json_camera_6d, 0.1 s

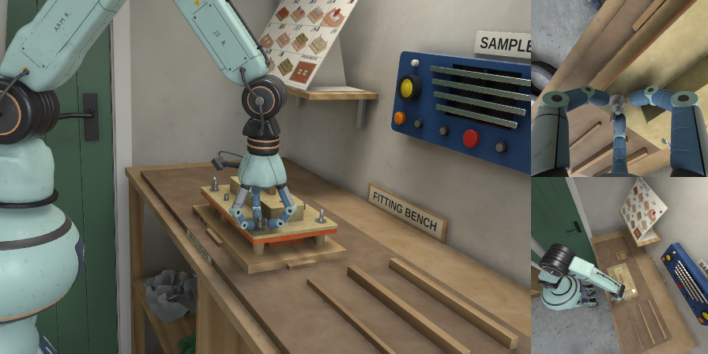R -11 94 1013, -4 95 32, 76 -17 62, 31, tips 0 -23 133, 20 12 133, -20 12 132. Base. Camera 475, 6 -96 -29
{"arm": {"position": [-0.011, 0.094, 1.013], "rotation": [-0.646, -0.270, 0.714, 0.762, -0.174, 0.624], "gripper": 0.031, "thumb": [0.000, -0.023, 0.133], "index": [0.020, 0.012, 0.133], "middle": [-0.020, 0.012, 0.132]}, "base": [0.000, 0.000, 0.000]}

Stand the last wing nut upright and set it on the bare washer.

{"arm": {"position": [-0.011, 0.085, 1.010], "rotation": [-0.646, -0.270, 0.714, 0.762, -0.174, 0.624], "gripper": 0.031, "thumb": [0.000, -0.023, 0.133], "index": [0.020, 0.012, 0.133], "middle": [-0.021, 0.012, 0.132]}, "base": [0.000, 0.000, 0.000]}
